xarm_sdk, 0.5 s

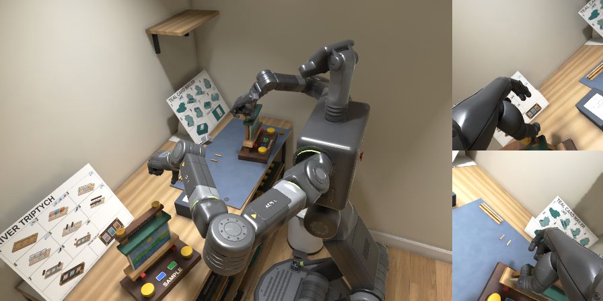R 422 -252 1094, 1 -2 -100, 99 10 1, 18, tips 17 24 107, 17 71 108, 7 43 74, -10 40 66, -22 39 59. L 457 285 1176, 26 -5 -96, -94 20 -26, 55, tips 15 -12 124, 24 -82 125, 7 -82 125, -10 -40 66, -22 -39 60. Base. Camera -129 891 1860, 40 -70 -59, -89 -45 -7
right.set_servo_cartesian([422.4, -252.4, 1094.3, 179.7, 1.4, 95.9])
right.set_gripper_position(163)
right.move_thumb(16.9, 23.6, 106.7)
right.move_index(17.2, 70.7, 108.1)
right.move_middle(6.7, 43.3, 73.7)
right.move_ring(-10.0, 40.1, 65.9)
right.move_little(-21.5, 38.5, 59.0)
left.set_servo_cartesian([456.6, 285.1, 1176.3, -164.7, 0.2, -101.8])
left.set_gripper_position(486)
left.move_thumb(15.0, -12.0, 124.2)
left.move_index(23.5, -81.7, 125.2)
left.move_middle(6.8, -82.1, 124.8)
left.move_ring(-10.1, -40.0, 66.1)
left.move_little(-21.7, -38.9, 59.6)
base.move(0.0, 0.0, 0.0)

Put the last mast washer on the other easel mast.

right.set_servo_cartesian([408.2, -134.8, 1022.9, 180.2, 1.2, 92.5])
right.set_gripper_position(167)
right.move_thumb(16.9, 23.7, 106.7)
right.move_index(16.9, 71.2, 108.1)
right.move_middle(6.7, 43.4, 73.8)
right.move_ring(-10.1, 40.1, 65.8)
right.move_little(-20.8, 38.7, 58.2)
left.set_servo_cartesian([457.3, 285.8, 1175.9, -164.7, 0.1, -101.8])
left.set_gripper_position(489)
left.move_thumb(14.8, -12.2, 124.3)
left.move_index(23.5, -81.9, 125.2)
left.move_middle(6.7, -82.8, 124.8)
left.move_ring(-10.1, -40.1, 66.1)
left.move_little(-21.4, -38.9, 59.7)
base.move(0.0, 0.1, 0.0)
